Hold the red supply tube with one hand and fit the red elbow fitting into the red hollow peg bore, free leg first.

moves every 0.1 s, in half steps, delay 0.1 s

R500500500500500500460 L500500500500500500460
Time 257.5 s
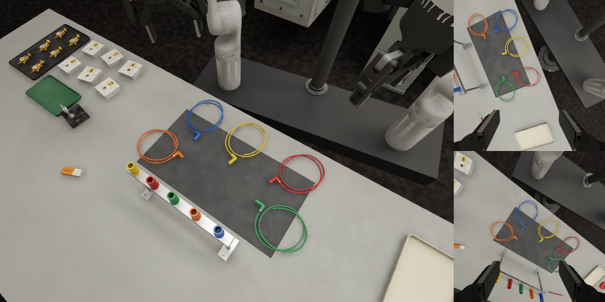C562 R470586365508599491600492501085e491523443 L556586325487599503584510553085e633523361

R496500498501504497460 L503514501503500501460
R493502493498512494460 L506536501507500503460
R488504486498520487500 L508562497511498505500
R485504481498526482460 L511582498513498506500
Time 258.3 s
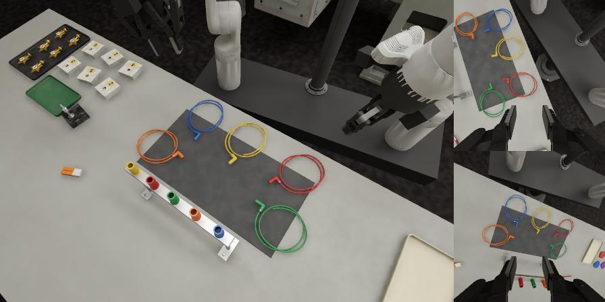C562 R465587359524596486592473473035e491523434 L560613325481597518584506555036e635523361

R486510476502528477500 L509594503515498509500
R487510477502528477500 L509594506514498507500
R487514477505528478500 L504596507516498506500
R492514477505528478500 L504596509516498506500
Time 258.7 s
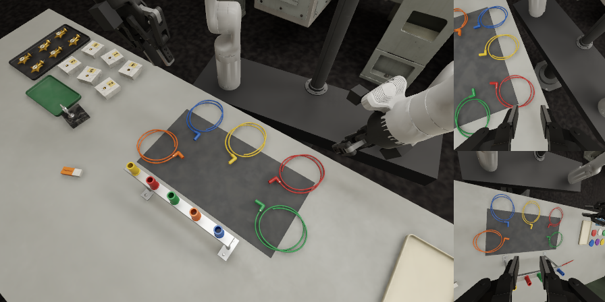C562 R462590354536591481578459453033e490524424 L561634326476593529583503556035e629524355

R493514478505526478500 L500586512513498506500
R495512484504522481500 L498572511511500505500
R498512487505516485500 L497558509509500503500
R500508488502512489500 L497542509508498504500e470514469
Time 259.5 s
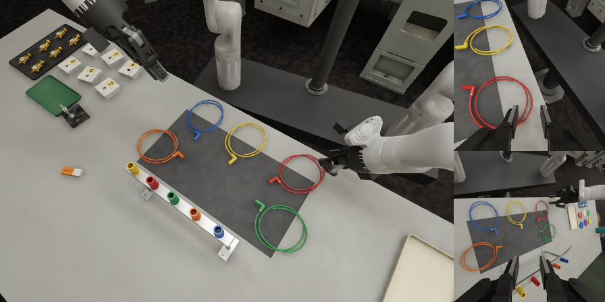C562 R461594348549584476556449435033e485527413 L560657330471587541582500557035e616530339

L500500500
L496512505
L491530511
L488540515
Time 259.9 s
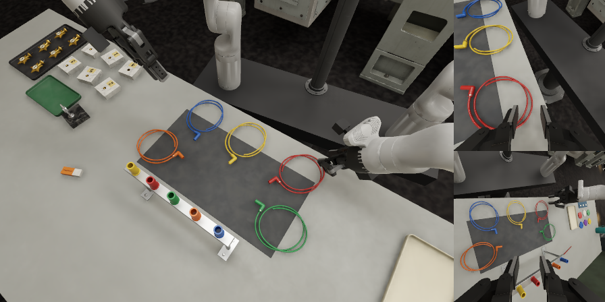C562 R461593348549584476556449435033e485527413 L560659330471587541582500557035e615530339

L490540514
L491534511
L494526509500500500500
L499514506
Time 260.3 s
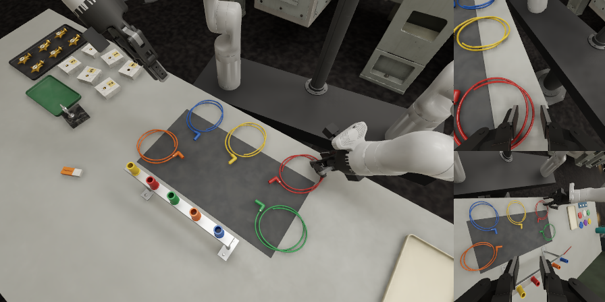C562 R461593348549584476556449435033e485527413 L557667333471586541582500557035e610533334

hold
L500504500500500500490
L500504500500500500490
L500504500500500500490
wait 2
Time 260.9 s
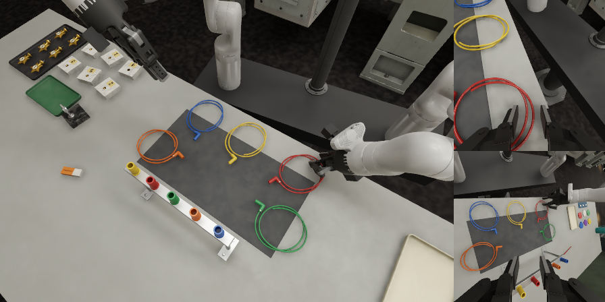C562 R461593348549584476556449435033e485527413 L557668334471586541582500557035e609533334

L497504499500500500471
hold
hold
hold
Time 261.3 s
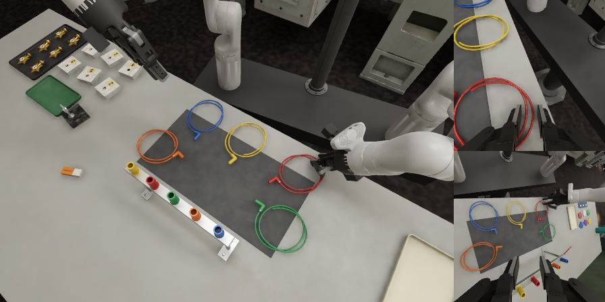C562 R461593348549584476556449435033e485527413 L557668334472587541582500557025e609533334

hold
hold
hold
R500502500 L499500503
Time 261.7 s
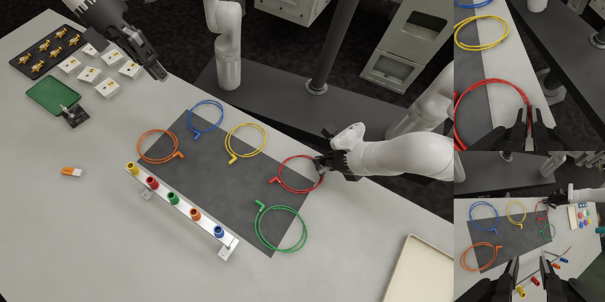C562 R461593348549584476556449435033e485527413 L557667334471587541582500557004e609533334

R503506498502504496500 L496480501
R506510494503510491500 L486454497
R506516491506514487500 L476426489
R508520490506516484500 L470414491
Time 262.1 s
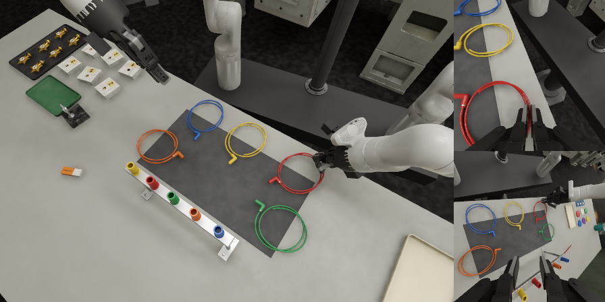C562 R462595347552582475550448431033e485527413 L555661333471587541582500557004e612532337

R511522488507518481500 L465408490500496500500
R508520487508518483500 L460410490503490501500
R508520487508518483500 L457410490501486502500
R509520489507516481500 L456412488501484502500
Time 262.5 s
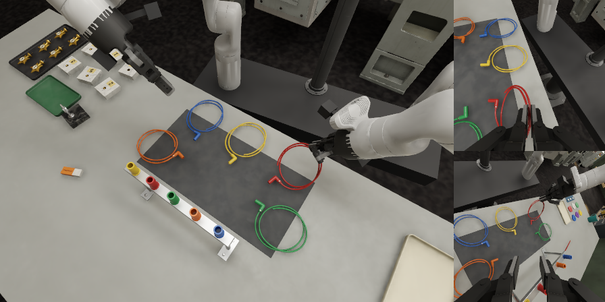C562 R464600344559576472533446422033e483528408 L547640331469586539579500562004e618528345

R509520489510516482500 L452412489502484503500
R511520488510516482500 L451414487502484503500
R511518488508516483500e494512473 L449416488502482503500
R511522488510514482500e492514469 L446416488503482505500
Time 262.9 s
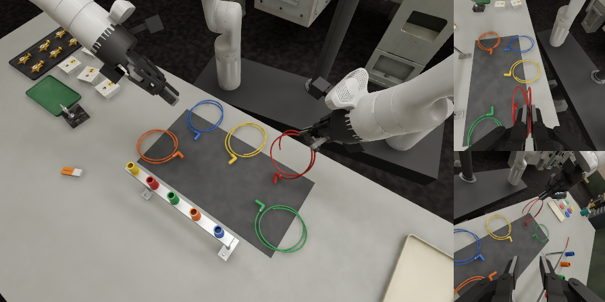C562 R466604342565569470515449416033e481530404 L536621328462586536570501571004e621526349

R514520488510514479500 L445420489503482505500
R509520489511514481500 L441422491503484505500
R509518489510514482500 L438424490503484505500e479504502
R513520487511514481500e483510485 L437426489503482505500
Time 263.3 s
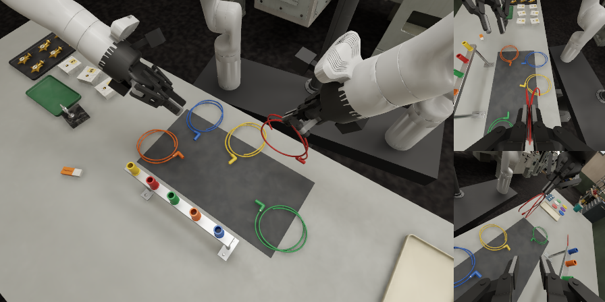C562 R469609339572562468499455411033e478533398 L524602326455583532560502580004e620526350

R511518488511512481500e477508491 L434426491503482505500
R513518487511512481500e477510487 L432432492503484505500
R512518490511512481500e479510490 L436444494505486504500
R515518490511512481500e476510492 L442452495503486505500
